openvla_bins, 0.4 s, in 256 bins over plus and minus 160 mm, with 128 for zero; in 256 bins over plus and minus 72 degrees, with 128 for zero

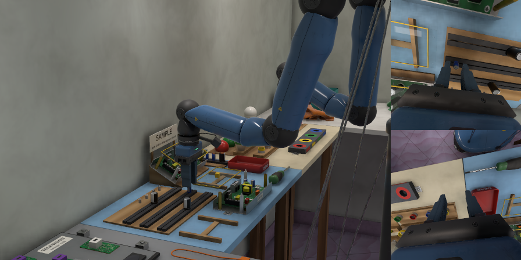R 326 11 2128, 1 97 24, -42 22 -88, 45. L -19 160 1823, 1 97 24, -44 22 -87, 27. Base. Camera 650, -1 -97 -24

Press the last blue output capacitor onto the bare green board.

128 128 128 128 128 128 123 129 136 130 128 128 128 74 128 128 128
